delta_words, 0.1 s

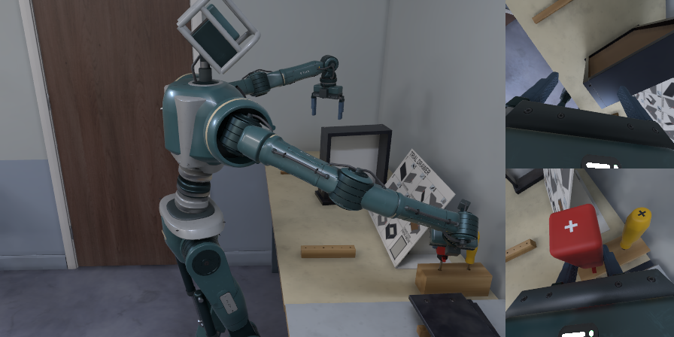R 541 672 1108, 16 68 72, 97 1 -23, 42. L 304 472 1818, 1 100 1, 81 0 -59, 110. Base. Camera 829, 0 36 93, 100 1 0

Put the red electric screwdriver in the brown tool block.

R down 9 near 1 tipnear 1 close 10 L left 1 B500500500
